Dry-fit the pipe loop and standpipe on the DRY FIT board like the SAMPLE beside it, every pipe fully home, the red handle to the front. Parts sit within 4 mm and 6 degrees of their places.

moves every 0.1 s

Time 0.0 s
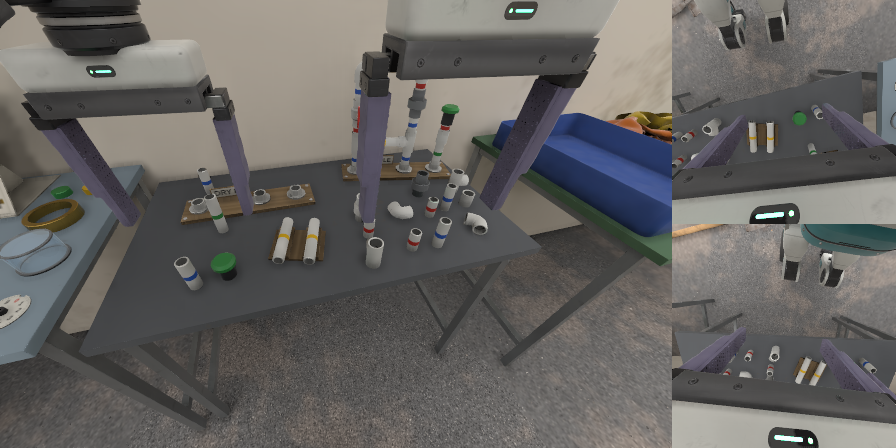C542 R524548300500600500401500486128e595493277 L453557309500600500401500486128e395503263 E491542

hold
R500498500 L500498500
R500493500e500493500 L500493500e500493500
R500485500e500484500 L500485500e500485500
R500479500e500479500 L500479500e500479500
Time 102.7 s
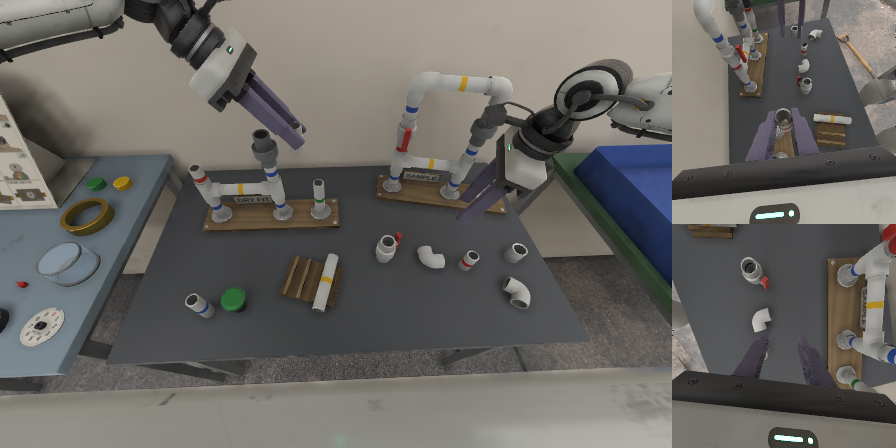C554 R571612331483598507536500593049e625532265 L482575348562578499500499400025e398523286 E498554

R551517489498499496500 L478483528500496500500
R550518490498499496500 L486490518
R550519490499499496500 L494495508
R549520489499498496500
R548522490499498496500e505503486
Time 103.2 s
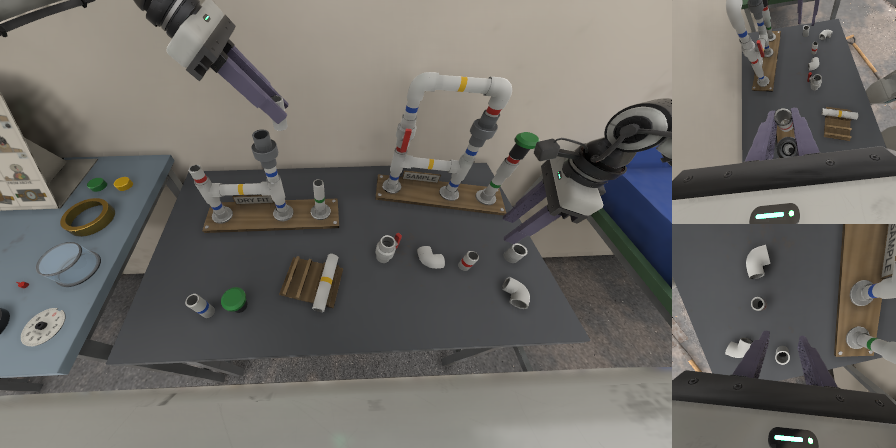C554 R599623324489599504534500594049e631537253 L475570356562578501503499400025e401522288 E498554

R539524492499499496500
R526525495499500497500
R514519497499500498500
R505508499
hold
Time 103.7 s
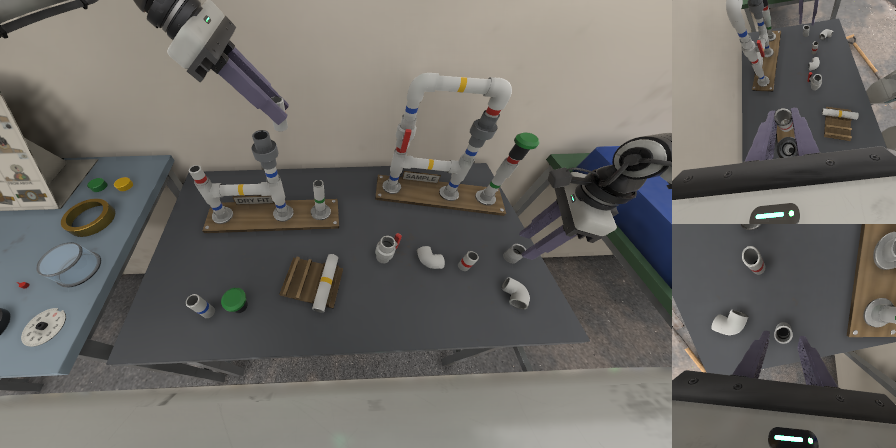C554 R612634321493600502533500595049e631539252 L475570356562578501503499400025e401522288 E498554

hold
hold
R500501500 L498501500
R499509500 L487502500
R498519500 L475502500501500500500
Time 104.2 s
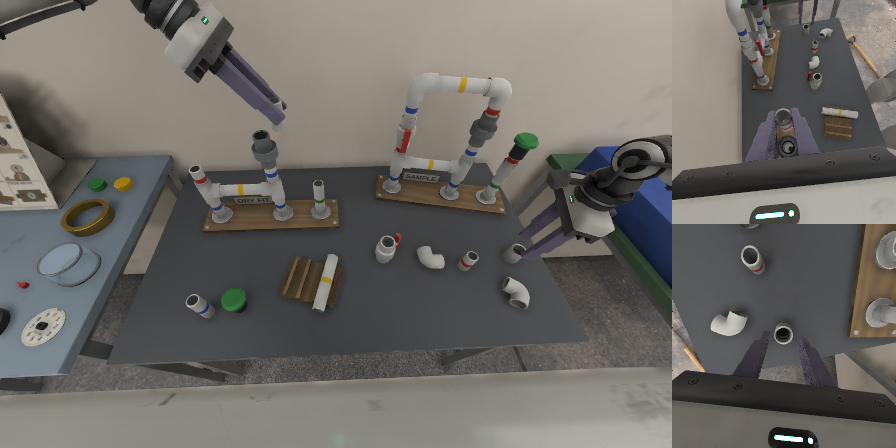C554 R611635321493600502533500595049e631539252 L473570356562579501503499400025e400523287 E498554

R497524500 L474503500
R498523501 L481504499
R499519501 L491505500
R500513500 L497506500
R500507499 L500507500
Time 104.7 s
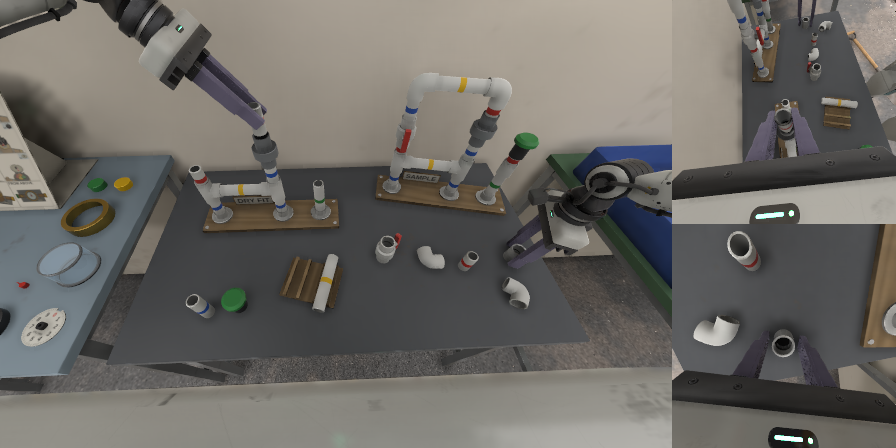C554 R611646322493600502533500595049e629542256 L465573356562578502503500400025e395524285 E498554

L500508500
L501510500
L501511500
L500516500
R500500501 L500520500
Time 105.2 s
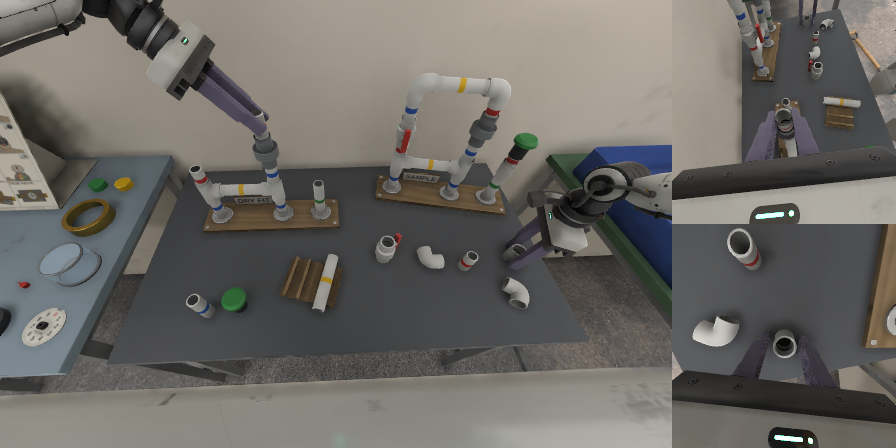C554 R611647322493600502533500595049e629542257 L465576357563578503503501400025e395527286 E498554

L500521500
L500519500
L499516499
L499515499
L500510500
